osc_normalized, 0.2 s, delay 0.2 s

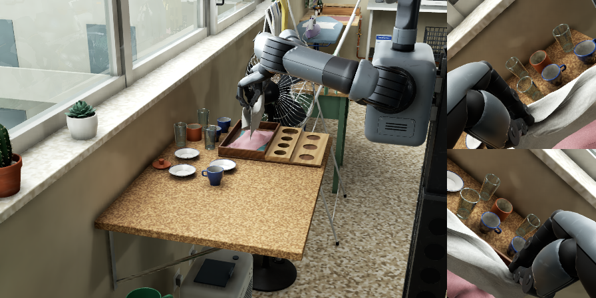R 545 -341 192, -1 3 -100, 100 8 -1, 0, tips 15 41 121, 23 47 124, 6 50 125, -13 48 121. L 540 -179 192, 0 -3 -100, -100 4 0, 0, tips 13 -42 120, 23 -44 123, 6 -57 122, -13 -47 121. Base. Camera 91 1618 794, 27 -88 -39, -96 -29 0

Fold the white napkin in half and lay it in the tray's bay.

[0.112, 0.001, -0.009, -0.010, -0.010, 0.001, 1.00, 0.000, 0.000, 0.000, 0.000, 0.000, 0.000, 0.000, 0.000, 0.000, 0.000, 0.000, 0.000, 0.113, -0.003, -0.009, 0.000, 0.000, 0.000, 1.00, 0.000, 0.000, 0.000, 0.000, 0.000, 0.000, 0.000, 0.000, 0.000, 0.000, 0.000, 0.000, 0.000, 0.000, 0.000]
